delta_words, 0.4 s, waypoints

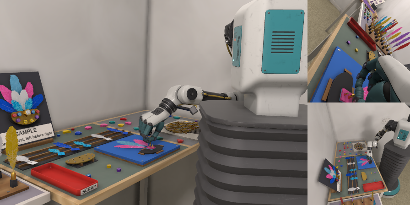R -12 348 1087, -29 96 -2, -66 -21 -72, 0, tips 17 41 105, 21 51 107, 7 45 63, -10 43 57, -22 42 52. Base. Camera 391, 1 18 98, 100 -4 0

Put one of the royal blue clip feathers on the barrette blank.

R left 17 up 16 away 37 tipnear 1 cw 7 tipright 2 open 19t500482503i497519501m499499509r500498506l501497507 B500500500
